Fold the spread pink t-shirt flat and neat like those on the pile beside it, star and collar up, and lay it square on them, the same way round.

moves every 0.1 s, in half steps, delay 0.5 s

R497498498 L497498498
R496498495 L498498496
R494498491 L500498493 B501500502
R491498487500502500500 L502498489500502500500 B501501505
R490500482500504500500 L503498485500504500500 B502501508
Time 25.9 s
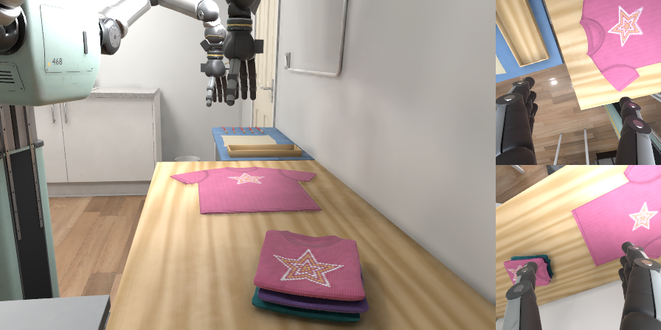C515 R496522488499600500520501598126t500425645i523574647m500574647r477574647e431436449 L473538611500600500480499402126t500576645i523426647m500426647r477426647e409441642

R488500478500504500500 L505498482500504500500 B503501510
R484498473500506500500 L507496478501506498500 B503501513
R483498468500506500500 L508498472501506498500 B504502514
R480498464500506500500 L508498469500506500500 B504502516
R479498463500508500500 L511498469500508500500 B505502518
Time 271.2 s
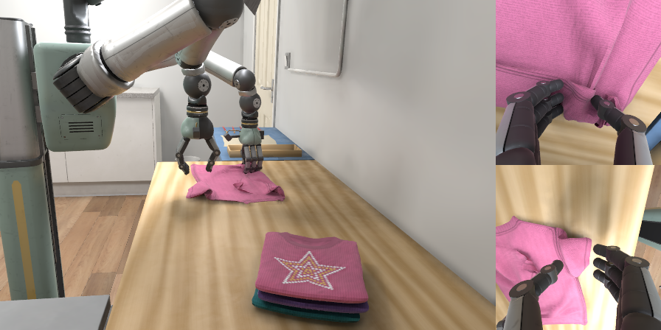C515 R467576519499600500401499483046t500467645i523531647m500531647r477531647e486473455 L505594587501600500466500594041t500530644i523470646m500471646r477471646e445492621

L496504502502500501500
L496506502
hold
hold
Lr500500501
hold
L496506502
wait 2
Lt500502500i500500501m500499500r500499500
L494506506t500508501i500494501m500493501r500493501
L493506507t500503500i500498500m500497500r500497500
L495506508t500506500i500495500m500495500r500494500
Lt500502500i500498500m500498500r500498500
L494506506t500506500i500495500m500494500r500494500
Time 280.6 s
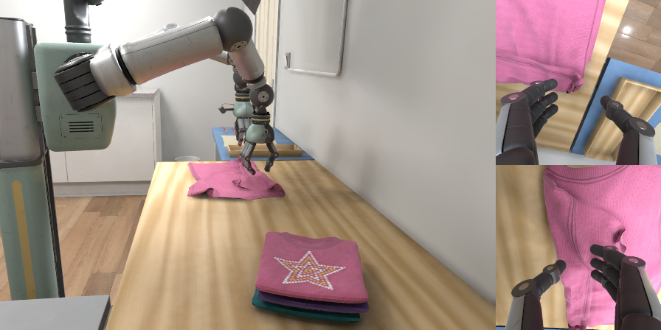C515 R513586554499600500405499470038t500471645i523527647m500527647r477527647e491483489 L499574614500600500466500594065t500543645i523460647m500460647r477460647e430481636

R509498468 L502512497514506504500
R511498460 L504514493517508506500
R513498458501500503500 L503514495517508506500
R511498460 L502514494517508504500
R510498462 L502516497517508504500
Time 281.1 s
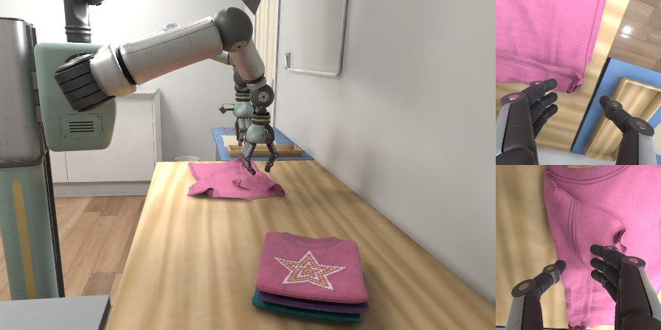C515 R513586553499600500405499470038t500471645i523527647m500527647r477527647e491483487 L499575614500600502467498594065t500543645i523459647m500459647r477460647e431481635

R510498462 L502516497518508505500
R509500463 L500516496516506505500
R506506475 L500516496509504504500
R502510489 L498518499
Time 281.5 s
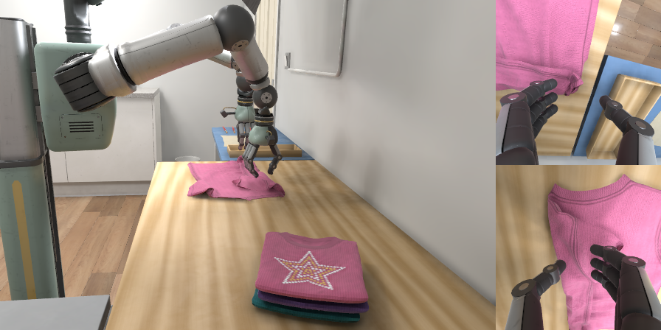C515 R516586545498600500405498470038t500471645i523527647m500527647r477527647e492483480 L500578614496599513472487595065t500543645i523459647m500459647r477460647e437481628

R499514497 L497520501
R498514499 L496520502
R498514499 L497520501
R499512497 L498518499
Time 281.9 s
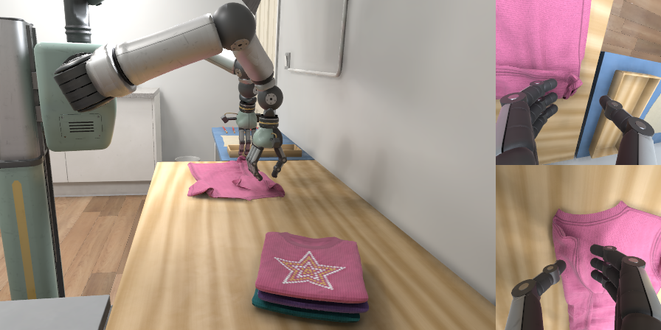C515 R519586537498600500405498470038t500471645i523527647m500527647r477527647e493483474 L501582613494597524478475594065t500543645i523459647m500459647r477460647e442483621

R500512496 L498518499
R499512497500502500500e501506510 L498518499
R498508499 L497512501
hold
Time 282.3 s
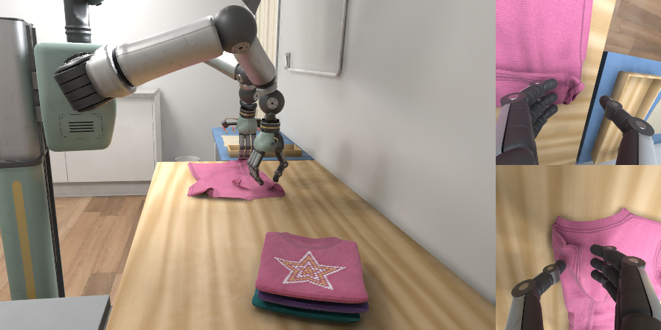C515 R519590536498600500405498470038t500471645i523527647m500527647r477527647e493485474 L501587613494597525478474594065t500543645i523459647m500459647r477460647e443486621

hold
hold
R498498499 Lr500499500
hold
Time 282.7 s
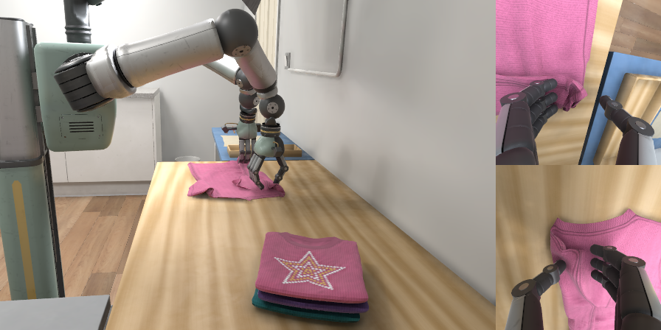C515 R519592536498600500404498471038t500471645i523527647m500527647r477527647e494486474 L501591613494597525478474594065t500543645i523459647m500459647r477460647e444488621

R498502499
R498504499
R498506499
R497506501
R497506501
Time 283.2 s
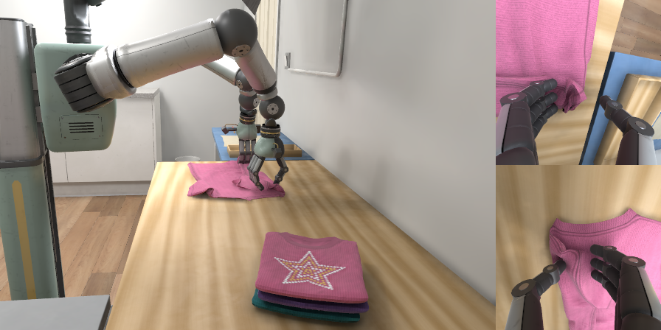C515 R519592536498600500404498471038t500471645i523527647m500527647r477527647e494485474 L501591613494597525478474594065t500543645i523459647m500459647r477459647e444488621

R498506499
R498506499 Lr500499500
R497506498t500501500
hold
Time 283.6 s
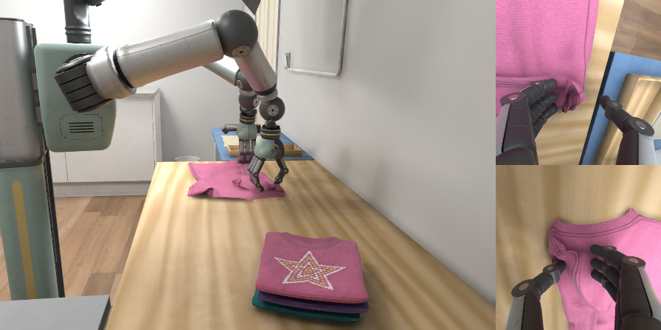C515 R519594536498600500404498471038t500471645i523527647m500527647r477527647e494486474 L501591613494597525478474594065t500543645i523459647m500459647r477459647e444488621

R498506499
hold
hold
hold
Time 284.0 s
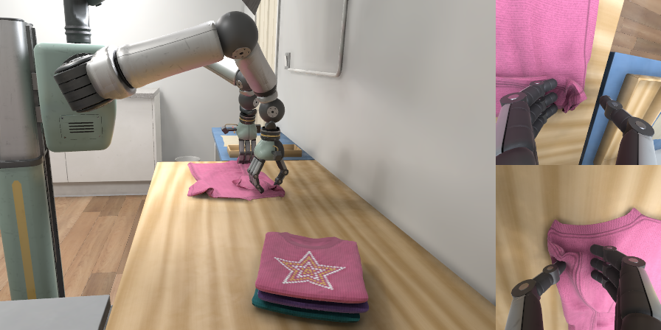C515 R519594536498600500404498471037t500471645i523527647m500526646r477527647e494487474 L501591613494597525478474594065t500543645i523459647m500459647r477459647e444488621

Rr500499500
Rt500500501
hold
Rm500501501
hold
R497504498
R498506492
R499506487
R497504482
R499506480497502501500m500501500
R500506478
R499506480 Lr500500501
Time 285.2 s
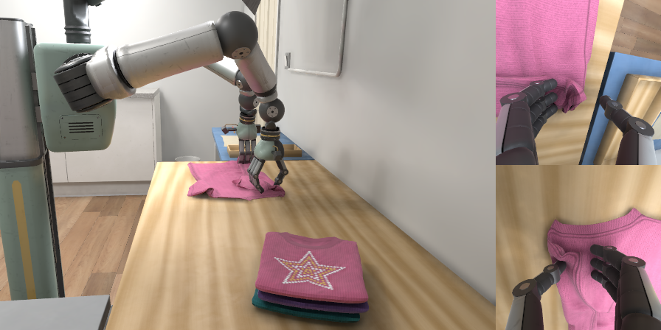C515 R519594536498600500404498471037t500472645i523527647m500527647r477527646e494487474 L501591613494597525478474594065t500543645i523459647m500459647r477459647e444488621

R499506480 Lr500500501
R499506480499502502500t500500499 Lr500501500
R500506478r500501500 Lr500500499
R500506478
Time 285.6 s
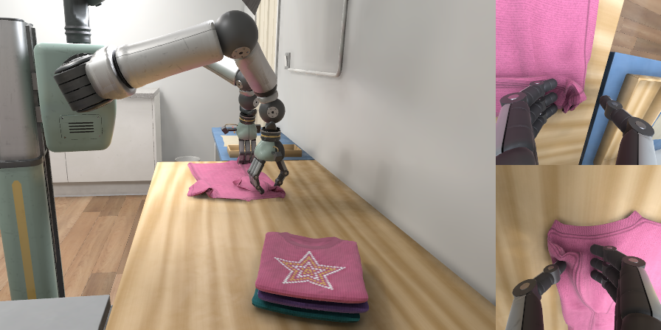C515 R520594533498600500404498471037t500472645i523527647m500527647r477526646e494487472 L501591613494597525478474594065t500543645i523459647m500459647r477459647e444488621

R499506480498502499500
R499506480r500501501
R500506478497502501500t500499501
R501506479
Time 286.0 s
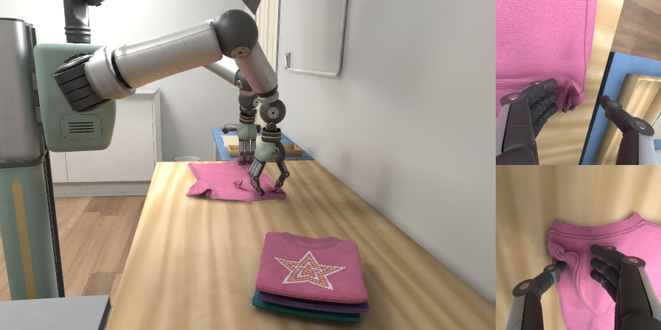C515 R520594530498600500404498472037t500472645i523527647m500527647r477526646e494487469 L501591613494597525478474594066t500543645i523459647m500459647r477460647e444488621

R501506479
R500506478498502499500 Lr500501501
R500506478r500502501
R500506478
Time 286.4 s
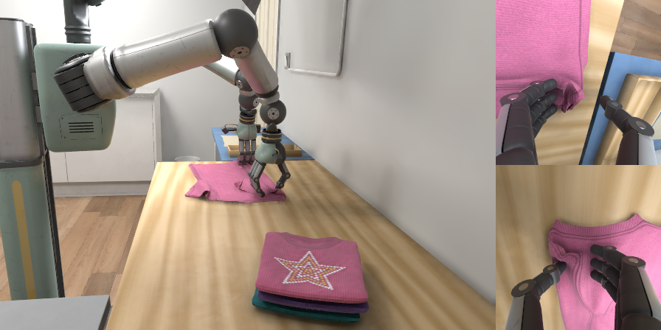C515 R520594526498600500404498473036t500472644i523527647m500526646r477526646e494487466 L501591613494597525478474594066t500543645i523459647m500459647r477458646e444488621

R500506478 Lr500502500
R500506478497502501500m500502500r500502500
R500506478 Lm500501500r500503500
R500506478
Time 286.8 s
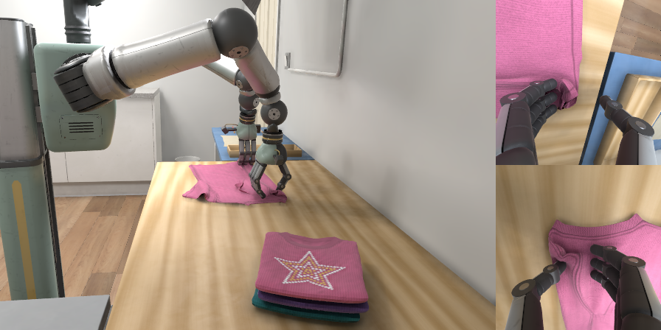C515 R520594523499600500403499474037t500472645i523527647m500526646r477526647e494486463 L501591613494597525478474594066t500543645i523459647m500459647r477458647e444488621

Rt500499501m500501501 L498500499
Li500501500
Lr500501499
hold
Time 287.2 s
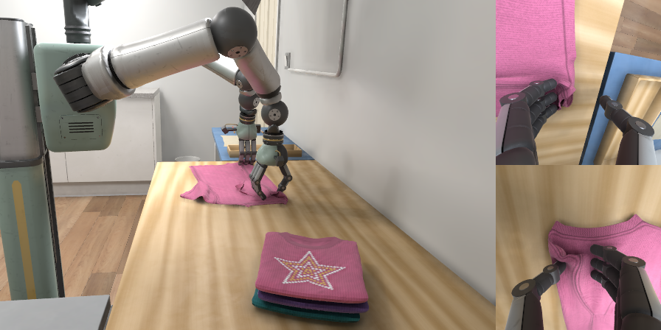C515 R521594520498600500403498475038t500472645i523527647m500527646r477527647e493486461 L501591613494597525478474594066t500543645i523458647m500459647r477459647e444488621

Li500502500
R497506493 Lr500499500
R498506489499502502500t500499500
R497506482m500500501
R497506479m500499500 Li500503500r500499500
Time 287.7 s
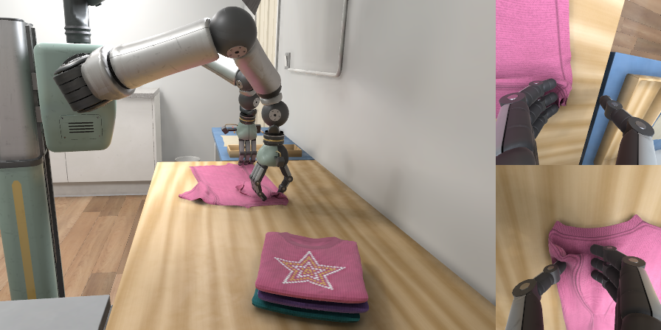C515 R521594519499600500403498475038t500472645i523527647m500527647r477527646e493486460 L501591613494597525478474594066t500543645i523458647m500459647r477461646e444488621

R497506479m500500499
R497506482497502501500 Li500501500
R497506482m500501500 Li500499500
R497506482
R496506481500502500500r500500501
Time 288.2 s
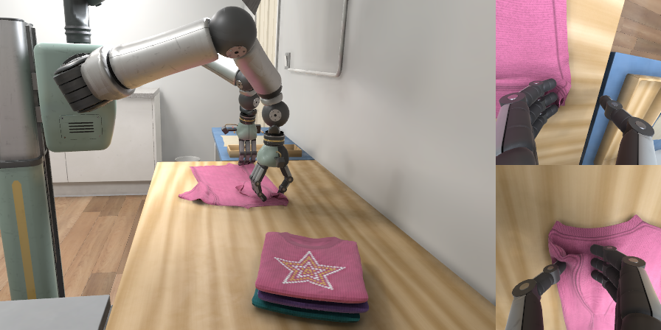C515 R521594517498600500403498476037t500471645i523527647m500527647r477527647e493486458 L501591613494597525478474594066t500543645i523459647m500459647r477459646e444488621

R496506481
R497506479
R499506480497502501500
R497506482
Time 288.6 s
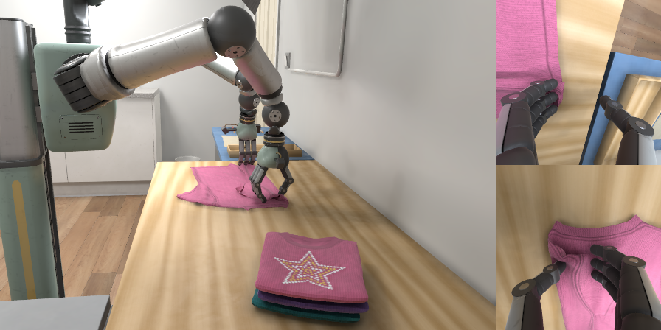C515 R521594514498600499403498477038t500471645i523527647m500527646r477527646e492486455 L501591613494597525478474594066t500543645i523460647m500459647r477459646e444488621

R497506482r500502500
R497506482
R497506482499502502500m500501501
R496506481
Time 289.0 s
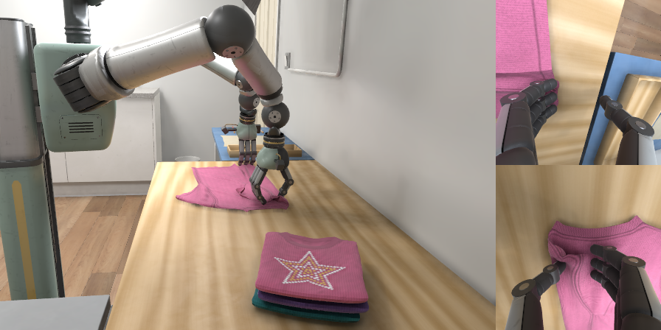C515 R521594511498600500403498478038t500471645i523527647m500527646r477526647e492487452 L501591613494597525478474594066t500543645i523459647m500459647r477458646e444488621

R496506481
R496506481t500501500
R496506481497502501500
R496506481
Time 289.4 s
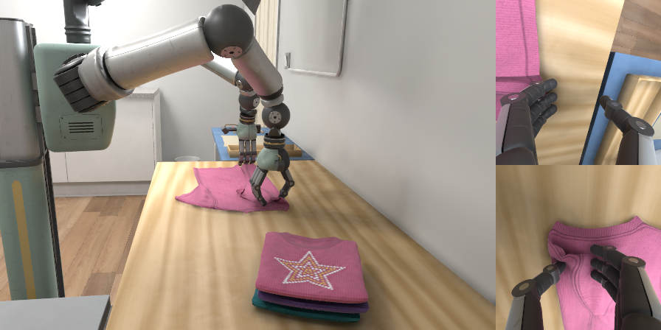C515 R521594508498600500402498478038t500471645i523527647m500527646r477527647e491487450 L501591613494597525478474594065t500543645i523459647m500459647r477459646e444488621

R497506482
R497506482
R497506482500502500500
R496506481t500499500
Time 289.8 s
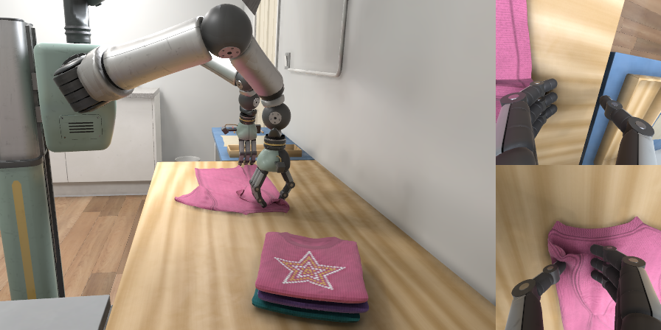C515 R520594505498600500402498479037t500472645i523527647m500527647r477527647e490487447 L501591613494597525478474594065t500543645i523459647m500459647r477459646e444488621

R495506482r500501501
R496506483497502501500
hold
hold
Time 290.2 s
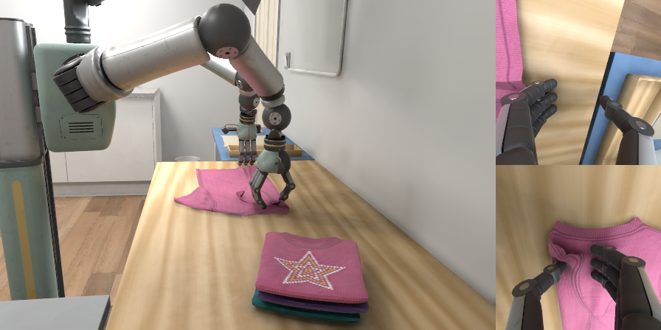C515 R520594502498600500402498480037t500472645i523527647m500527647r477527647e490487444 L501591613494597525478474594065t500543645i523459647m500459647r477459646e444488621

hold
R498504496t500499501 L498496499
R498498496 L499488494497508498500r500501500
R498492496r500501500e502506497 L498480492494514498500e490482505
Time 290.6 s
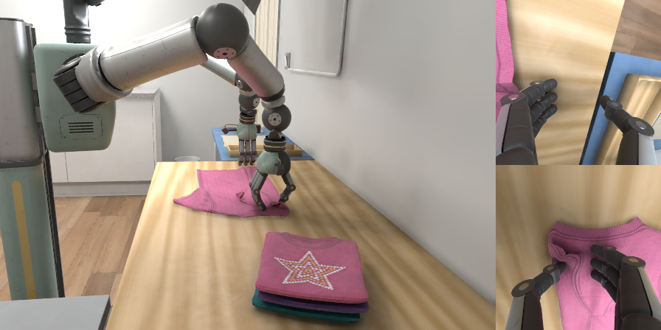C515 R520594500498600500402498481037t500472645i523527647m500527647r477527647e489487442 L501591613494597525478474594065t500543645i523459647m500459647r477459646e444488621

R497486498e502510494 L499476490492516497500t500499500i500501500
R497482498m500499500e500506496 L498476489492518497500m500501500r500501500
R497480501t500501499m500499499r500499499 L498476489491518499500t500496500i500502500m500502500r500502500
R498482503t500503499i500498500m500498499r500498499 L498476489493518500500t500499500i500501500m500501500
R497488508t500504499m500497500 L493482477494524501500t500497500i500502500m500502500
R496494509t500501500i500499500m500499500r500499500 L486490463494528501500t500499500i500501500m500501500
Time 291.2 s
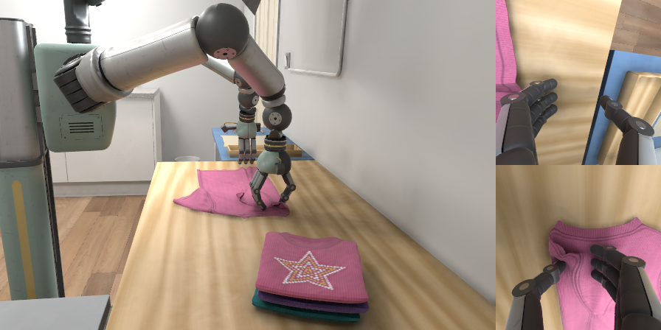C515 R520593499498600499402498481039t500471645i523527647m500527647r477527647e489488441 L501588612496597523484477596065t500543645i523459647m500459647r477459646e441485623

R495496511500502500500t500501500r500500501 L483494456494530501500
R494496513t500505499i500497499m500498499r500498500 L483494456493530503500
R494498513t500501500i500499500m500499500r500499500 L483494456493530503500m500501500r500501500
R494498513t500504500i500496500m500496500r500496500 L483492456493530503500t500499500i500501500r500502500
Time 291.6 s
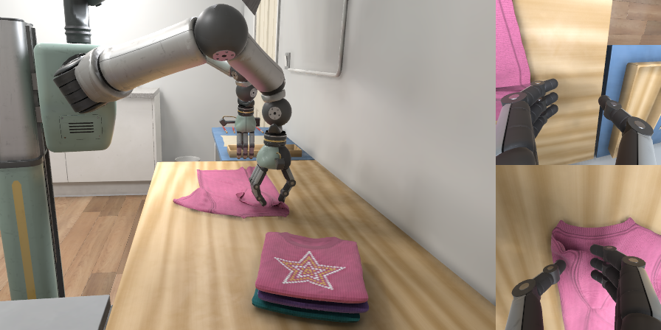C515 R520590500498600499402498481036t500472645i523526647m500526646r477526646e488487441 L501583609500598518498482598063t500541645i523460647m500460647r477461646e439481624

R494498513500502500500t500501500i500499500m500499500r500499500 L483492456496530502500t500497500i500502500m500502500
R495496511t500506498i500497499m500497499r500496499 L483492456496530502500t500499500i500501500
R495496511t500501500i500498500m500498500r500498500 L483494456493530503500t500497500i500501500r500501500e503490488
R496496514500502500500t500503501i500496501m500496501r500496501 L483494456493530503500t500499500i500501500
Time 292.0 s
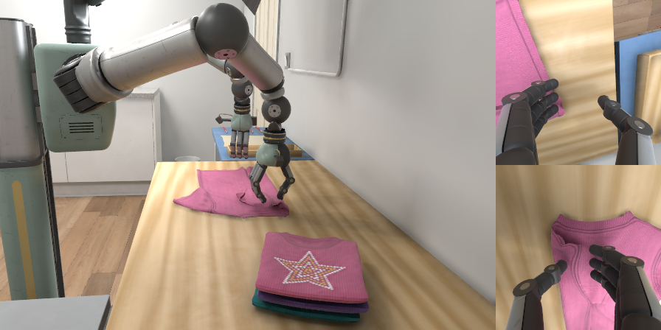C515 R520589502498600499402498482031t500475644i523524646m500524646r477525647e489487443 L498582599501599513521487597061t500540645i523461647m500461647r477461646e438479624

R496498514i500497501r500496501 L483492456494530501500
R494498513t500501500i500499500m500499500r500499500 L485492457494530501500i500501500m500501500r500501500
R494498513501502498500t500507498i500496499m500496499r500496499 L485492457493530503500i500501500
R494496513t500503500i500497500m500496500r500496500 L484492454493530503500r500502500
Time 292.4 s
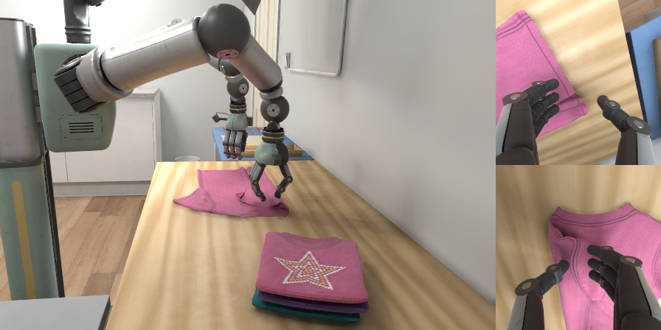C515 R519589505498600499402498483026t500478644i523522646m500522646r477522646e490487445 L495581589502600509543491590058t500539645i523462647m500462647r477462646e437477623

R494496513t500500501i500499500m500499500r500499500 L484494454493530503500t500497500i500502500m500502500
R494498513t500504499i500497499m500497499r500497499 L484494454496530502500t500499500
Rt500501500i500498500m500499500r500498500 L487500454497528501500t500497500r500501500
R498500503t500504498m500497499r500497499 L490508453499524502500t500499500
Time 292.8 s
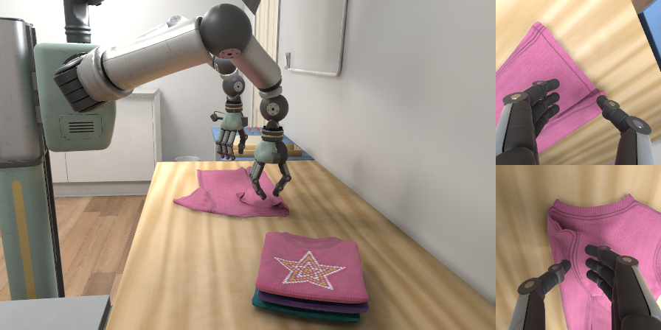C515 R518589507498600499401498484021t500480645i523519647m500519647r477519647e490487447 L492579579502600504562495578057t500538645i523463647m500463647r477463646e438475620

R499500502500502500500t500499501i500500501m500500501r500500501 L491514451499522502500e519502462
R498502503t500501500i500499500m500499500r500499500 L492512450500524500500i500501500m500501500r500501500
R496502502t500506498i500497499m500497499r500497499 L492512450500524500500
R496502502t500499501i500499500m500499500r500499500 L492512450499522502500i500501500m500501500r500501500
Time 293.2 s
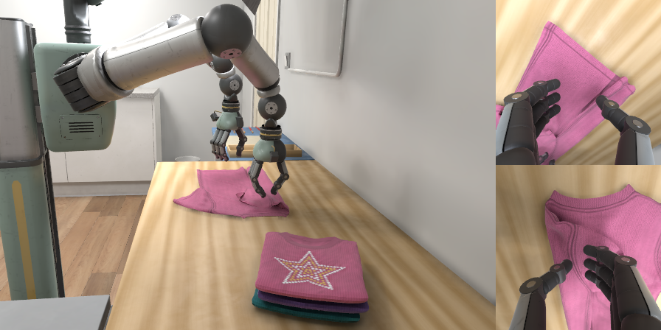C515 R518589510498600499401498485014t500483644i523516646m500515646r477516646e491487448 L489578569501600501578499562054t500537645i523464647m500464647r477464646e439474617

Rt500499501m500501500r500501500 L492512450497522501500i500501500r500501500
R498502503m500502501 L492512450498522499500t500499500i500501500m500501500r500501500
Ri500501500 L491512451500522500500r500501500
R496502502 L491512451500522500500i500501500m500501500r500501500
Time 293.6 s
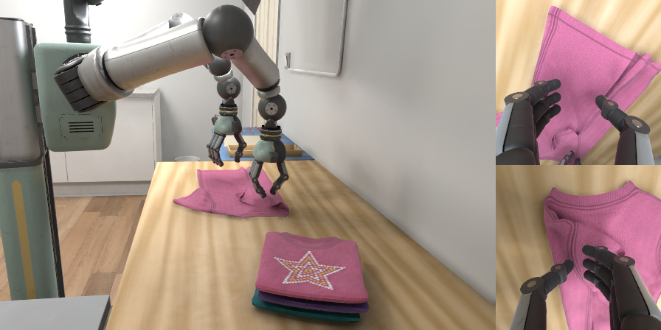C515 R518589510498600499401498485012t500484644i523515647m500514646r477515647e491487449 L487581558500600501588500547053t500536645i523465647m500465647r477465646e443475608

L491512451500522500500t500497500i500502500m500502500r500502500
R498502503 L493512455500522500500t500499500i500501500m500501500r500501500
R498504503 L495516471
R497508501 L497522486498504499500
